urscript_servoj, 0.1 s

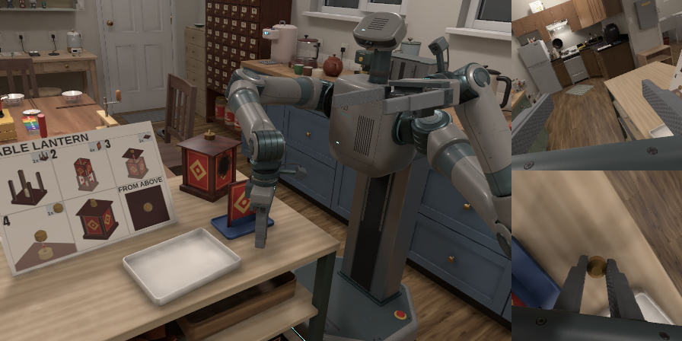R joints 103 -9 -106 66 -71 80 -65, 622 164 38, 0 -1 -100, 70 71 -1, 27. L joints 60 61 -3 132 -122 81 24, 588 392 447, 98 -17 -7, -18 -97 -19, 128. Torso joints 570. Base. Camera 1144 849 626, -53 -74 -42, -82 57 4
servoj([1.7945, -0.1560, -1.8440, 1.1436, -1.2411, 1.3941, -1.1264]) # right
rq_move(202) # right
servoj([1.0551, 1.0576, -0.0465, 2.2973, -2.1318, 1.4157, 0.4213]) # left
rq_move(0) # left
set_torso([0.570])
set_base([0.000, 0.000, 0.0000])

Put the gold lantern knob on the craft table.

servoj([1.7672, -0.1560, -1.8600, 1.1558, -1.2661, 1.3616, -1.1133]) # right
rq_move(164) # right
servoj([1.0539, 1.0579, -0.0454, 2.2972, -2.1313, 1.4147, 0.4208]) # left
set_base([0.000, 0.000, -0.0002])
